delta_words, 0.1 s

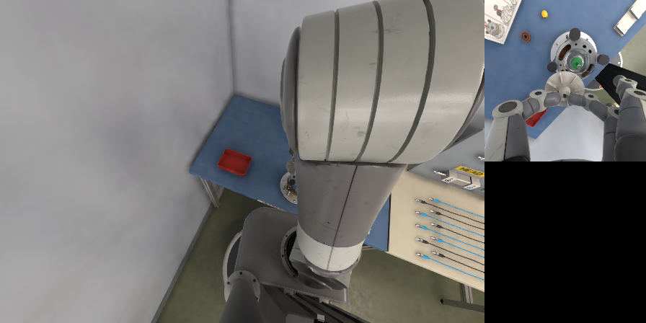R 222 668 339, -1 100 1, 20 1 -98, 11, tips 0 -19 158, 30 96 176, 0 15 160, -30 94 177. Base. Camera 874, 0 88 47, 100 0 0

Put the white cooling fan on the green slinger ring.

R right 9 down 2 near 23 tipnear 1 close 11t500505498i500500500m500493497r500500500 B500500500
